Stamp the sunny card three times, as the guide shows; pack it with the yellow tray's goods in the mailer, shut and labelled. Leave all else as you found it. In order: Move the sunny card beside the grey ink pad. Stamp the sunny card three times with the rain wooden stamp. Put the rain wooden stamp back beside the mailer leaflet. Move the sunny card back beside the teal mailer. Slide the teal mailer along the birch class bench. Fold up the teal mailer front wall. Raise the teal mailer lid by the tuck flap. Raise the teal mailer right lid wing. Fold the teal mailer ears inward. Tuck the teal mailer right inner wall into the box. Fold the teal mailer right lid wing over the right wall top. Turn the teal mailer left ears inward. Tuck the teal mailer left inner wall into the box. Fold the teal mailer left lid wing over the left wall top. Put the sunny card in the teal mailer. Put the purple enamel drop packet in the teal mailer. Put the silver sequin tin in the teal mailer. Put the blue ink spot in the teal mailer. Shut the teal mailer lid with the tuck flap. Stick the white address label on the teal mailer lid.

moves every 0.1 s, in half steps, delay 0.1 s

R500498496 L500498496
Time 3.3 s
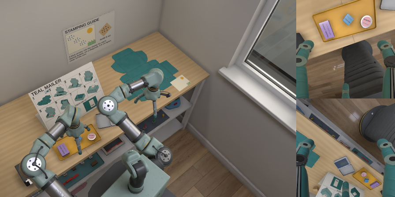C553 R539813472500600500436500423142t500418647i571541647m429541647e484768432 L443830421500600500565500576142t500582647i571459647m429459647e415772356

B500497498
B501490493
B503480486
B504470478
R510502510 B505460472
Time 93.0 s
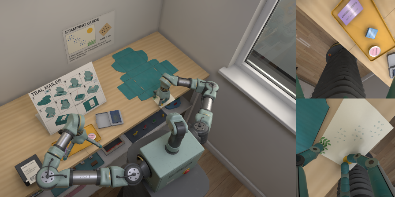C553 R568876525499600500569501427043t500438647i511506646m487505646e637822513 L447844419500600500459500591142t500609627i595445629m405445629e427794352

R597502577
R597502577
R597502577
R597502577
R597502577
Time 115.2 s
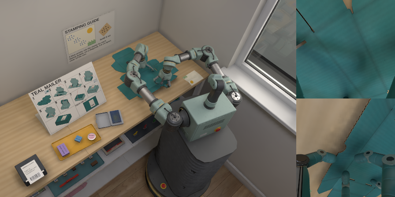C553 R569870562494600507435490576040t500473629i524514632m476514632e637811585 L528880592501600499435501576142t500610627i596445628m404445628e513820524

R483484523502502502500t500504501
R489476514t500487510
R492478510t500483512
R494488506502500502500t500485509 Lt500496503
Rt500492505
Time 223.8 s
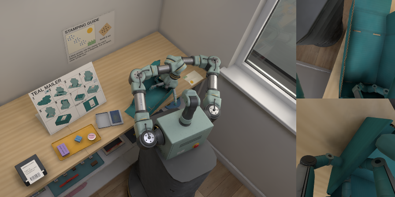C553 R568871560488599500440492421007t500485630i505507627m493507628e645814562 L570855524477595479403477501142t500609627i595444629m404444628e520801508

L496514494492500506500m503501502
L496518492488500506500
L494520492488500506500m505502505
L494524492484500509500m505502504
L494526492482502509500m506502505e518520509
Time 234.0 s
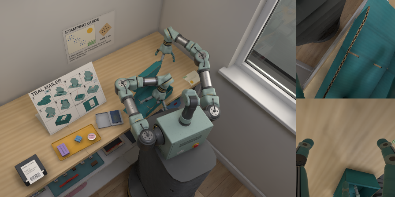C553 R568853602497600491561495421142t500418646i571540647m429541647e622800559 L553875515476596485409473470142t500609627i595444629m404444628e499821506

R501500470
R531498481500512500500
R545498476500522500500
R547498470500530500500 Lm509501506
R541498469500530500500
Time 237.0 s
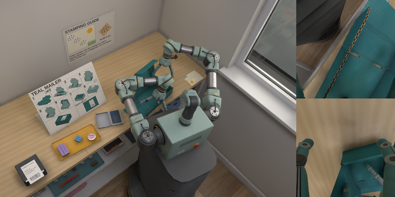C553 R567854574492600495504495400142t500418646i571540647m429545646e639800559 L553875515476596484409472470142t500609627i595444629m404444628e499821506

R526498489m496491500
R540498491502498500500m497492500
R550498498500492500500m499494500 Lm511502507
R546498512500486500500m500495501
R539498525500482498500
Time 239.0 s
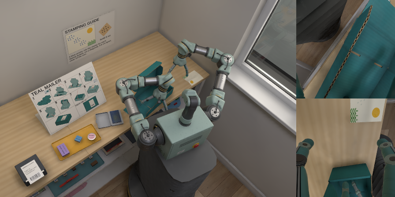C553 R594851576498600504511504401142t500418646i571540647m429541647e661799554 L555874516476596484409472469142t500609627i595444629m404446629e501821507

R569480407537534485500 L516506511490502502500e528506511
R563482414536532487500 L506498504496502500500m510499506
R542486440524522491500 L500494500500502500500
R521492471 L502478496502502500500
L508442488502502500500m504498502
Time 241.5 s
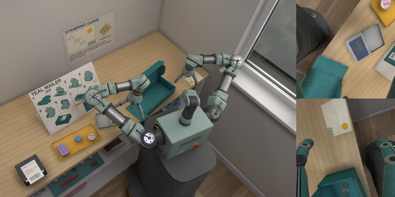C553 R608848560511596527490528405142t500418646i571540647m429541647e672793547 L512847485476596487409473469142t500609627i595444629m404444629e461799466

R500496496
R500496496
hold
R500496496
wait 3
Rt500498499i502502499m499501499
Rt500490495i509506495m492505495
Rt500481488i517510489m483510489
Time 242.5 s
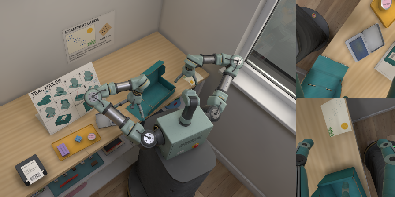C553 R608847560511596527490528405142t500417646i572541646m428541646e672793547 L512847485476596487409473469142t500609627i595444629m404444629e462799466

Rt500476483i521512484m479512484
Rt500481485i517510486m482510486
Rt500491491
Ri505503495
Rt500500499
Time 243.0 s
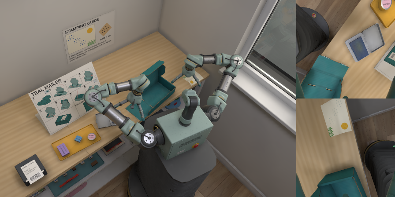C553 R608847560511596527490528405142t500391627i594554630m405555630e672793547 L512847485476596487409473469142t500609627i595444629m404444629e462799466

hold
Lt500498501i499501501m502501501
Lt500492508i493505507m508505507
Lt500482514i484510513m516510513
Lt500477517i479513516m521512515
Lt500481512i481511512m518511512
Lt500488507
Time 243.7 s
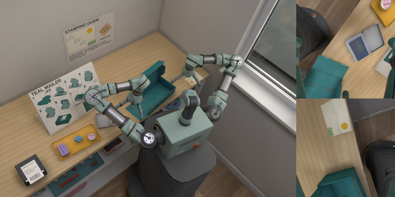C553 R608847560511596527490528405142t500391627i594555629m404555629e672793547 L512847485476596487409473469142t500593640i583452640m418452640e462799466

Lt500495502m505503503
hold
hold
B496497505
B487489519
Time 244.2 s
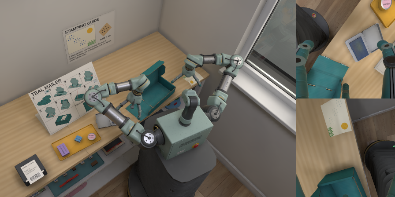C553 R608847560511596527490528405142t500391627i594555629m404555629e672793547 L512847485476596487409473469142t500582646i571459646m429459647e462799466

L502496496500500500500 B475478537
B464468552
B458462560
L510496498 B457462562
B462466556
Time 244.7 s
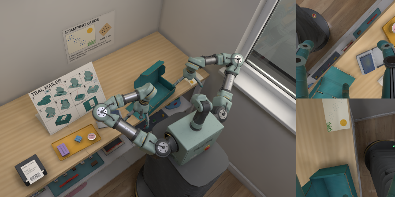C553 R609847554506596529505529404142t500391627i594555629m404555629e674793551 L525847465479596483414473456142t500582646i571459646m429459647e475799443

B471475542
B484486524
hold
hold
hold
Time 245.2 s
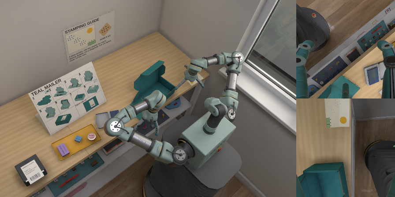C553 R609847551504596529515528405142t500391627i594555629m404555629e673793555 L534847454481596481419474447142t500582646i571459646m429459647e491799423

hold
hold
hold
hold
hold
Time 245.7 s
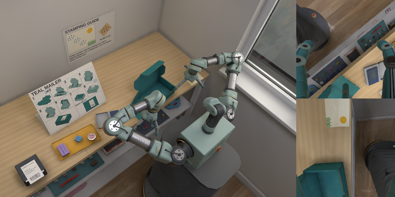C553 R610847551503596529514528405142t500391627i594555629m404555629e674793555 L535847454481596481419473447142t500582646i571459646m429459647e491799423

hold
hold
hold
R457506484500516500500 L487502532510510496500t500495500i495503500m505503500
R413516469500530500500 L472506569518520491500t500488500i489506500m511506500
R376524456500542500500 L459510598524528489500i489506500
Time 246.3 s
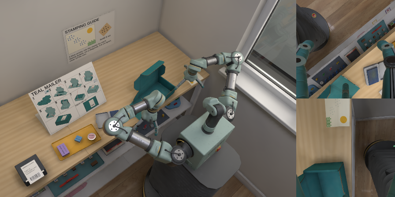C553 R606848550505596529510528405142t500391627i594555629m404555629e666792556 L534847457481597484418476449141t500579647i568461647m432461647e490800422

R370528459500542500500 L456512602526530491500t500491500i490506500m509505499
R390540490500530500500 L458512602528530493500t500494500i490506500m509505499
R415558521 L462510599530530493500t500495500i489506500m510506500
R453578534 L464510601530530495500t500495500i490506500m510506500
R479588521 L464510603530530495500t500493500i490506500m511506500
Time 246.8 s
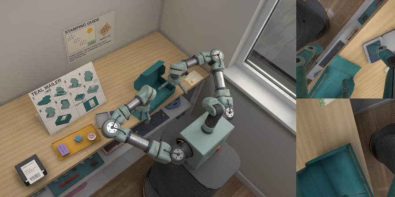C553 R582857547512596527488528405142t500391627i594555629m404555629e640797557 L524850480487599506407490465107t500565647i551471647m447470646e489805423

R496576506 L462510603530528497500t500492500i489506500m510506500
R502556500 L463510597528526499500t500491500i489506498m511506499
R502534498 L474506567522518499500t500491500i489506494m510506495
R502524498 L489502532512510500500t500491500i490506490m510506492
R502518500502500498500 Lt500491500i489506488m512507487
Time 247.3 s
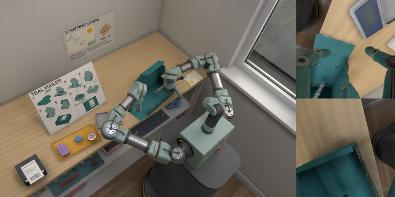C553 R580871549512596527489528405142t500391627i594555629m404555629e638804559 L517853499492596525402497481078t500554647i537479645m461478645e488812425

R504516500504500494500 Lt500489495i491505491m510506490
R506516500504500492500 L502498498t500488491i497502495m504502494
R506516500504500490500 Lt500488488i497502498m503502498
R506520500504500490500m502500501 Lt500487490
R504522502503500486500m504500502 Lt500489497i493504497m507504497
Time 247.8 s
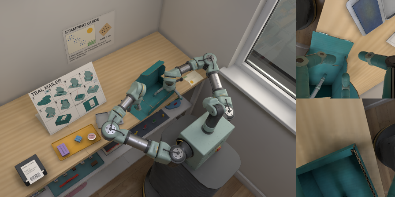C553 R581874549514595528489530405142t500391627i594555629m401555626e637806559 L517852500492596528402497483049t500537639i526485632m474485633e487813425

R504522500m505500504 Lt500503503i499500500m501501500
Rm506500504 Lt500503500
Rm507500504 Lt500501497
R504520500m508500505 Lt500496496
Rm508500505 Lt500498499i500501500m501500500
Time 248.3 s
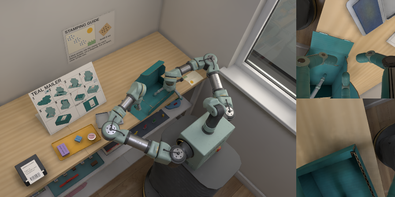C553 R581875549512595528489529405142t500391627i594555629m401555626e638807560 L517853500492596528402497483042t500532635i524486632m476487632e488813425

Rm508500505 Lt500494497i490506494m511506494
Lt500498499i500500501m500499500
Rm508500505 L500498502t500499500i502499501m498499501
Rm509500505 L502498504
hold
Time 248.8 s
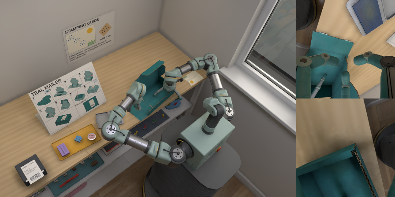C553 R581875549511595528489529405142t500391627i594555629m403555627e638807560 L517853500492596528402497483035t500527632i521488631m479488631e487813425

Rm509500505
Rm509500505 L500498500
hold
Rm509499505
L491504514
L474516543
Rm509499505 L458530570
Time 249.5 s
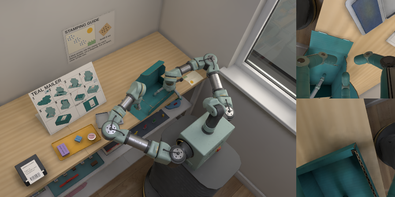C553 R580874549511595528489529405142t500391627i594555629m404555628e638807560 L516853502493596528402497483039t500528633i524486632m476486633e488813425

Rm509499505 L453540584
L463550577
L480566561
L498574542
L511572528502502502500
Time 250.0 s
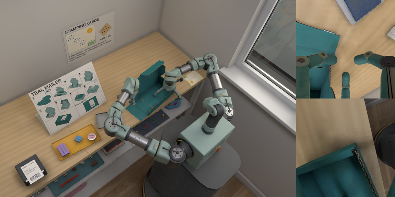C553 R580874549511596528489529405142t500391627i594555629m404556628e638807560 L508864517493596527402498483039t500528633i524486632m476486633e490818435

L518556513
Rm510499506 L526534499
L528516487500498500500
L527506477500496498500
Rm510498506 L531502471500492498500
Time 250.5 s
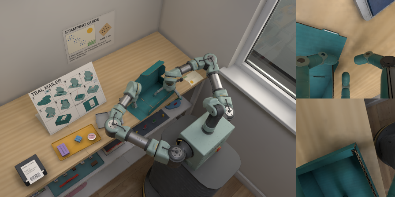C553 R580874549511595528489529405142t500391627i594555629m404556628e638807560 L512874519492596528402497483039t500528633i524486632m476486633e491826438

L539498467500490498500
L549498470500488498500
L557498476500488496500
L566500490500482492500m500499500
L572498501497474486500
